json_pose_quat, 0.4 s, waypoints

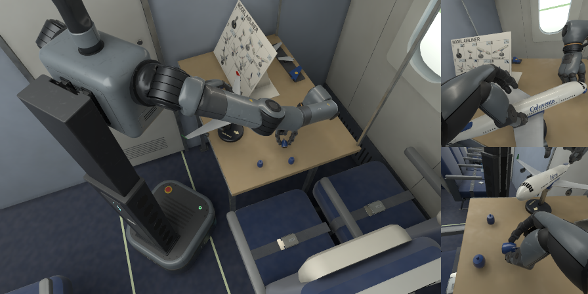R 380 -470 902, -42 -19 -89, -31 95 -6, 9, tips 17 27 124, 25 62 125, 6 44 70, -13 41 62. L 343 -216 1042, 6 -42 -90, -100 3 -8, 56, tips 17 -10 124, 27 -83 125, 6 -83 124, -13 -40 66. Base. Camera -321 -660 1939, 44 33 -84, 52 -85 -6
{"right": {"position": [0.380, -0.470, 0.902], "rotation": [0.226, 0.144, -0.961, 0.066], "gripper": 0.009, "thumb": [0.017, 0.027, 0.124], "index": [0.025, 0.062, 0.125], "middle": [0.006, 0.044, 0.070], "ring": [-0.013, 0.041, 0.062]}, "left": {"position": [0.343, -0.216, 1.042], "rotation": [0.128, 0.672, -0.708, 0.178], "gripper": 0.056, "thumb": [0.017, -0.010, 0.124], "index": [0.027, -0.083, 0.125], "middle": [0.006, -0.083, 0.124], "ring": [-0.013, -0.040, 0.066]}, "base": [0.000, 0.000, 0.000]}

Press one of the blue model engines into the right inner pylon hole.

{"right": {"position": [0.387, -0.452, 0.877], "rotation": [0.251, 0.141, -0.954, 0.079], "gripper": 0.000, "thumb": [0.018, 0.033, 0.123], "index": [0.025, 0.057, 0.124]}}
